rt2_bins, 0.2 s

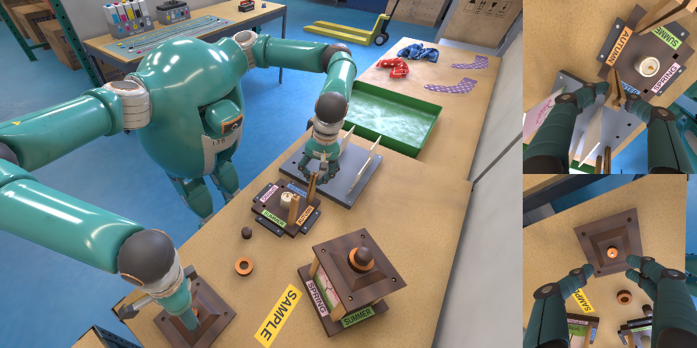R 447 -442 87, 1 1 -100, -96 27 -1, 45, tips 0 -32 145, 12 31 147, -12 30 146. L 484 24 108, 2 0 -100, -89 -46 -2, 21, tips 0 19 145, 12 -8 146, -12 -29 147. Base. Camera 658 -465 647, -42 54 -73, 78 62 1

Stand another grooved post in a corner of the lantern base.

0 128 128 128 128 128 128 163 128 128 128 128 128 128 128 128 128 128 128 124 128 128 128 243 128 128 128 128 128 128 128 128 128 128 128 128
